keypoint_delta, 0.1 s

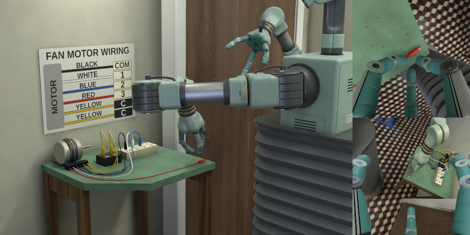R 248 180 1725, -50 63 -59, -73 5 68, 142, tips 0 -82 147, 71 41 147, -71 41 147. L 73 480 1625, 23 94 26, 63 -34 69, 20, tips 0 18 147, 16 -9 146, -16 -9 146. Base. Camera 534, 0 22 98, 100 0 0

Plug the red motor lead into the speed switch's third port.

R500500501501500500501500500 L518514520484511484482503482t500500500i500500499m501500500 B500500500
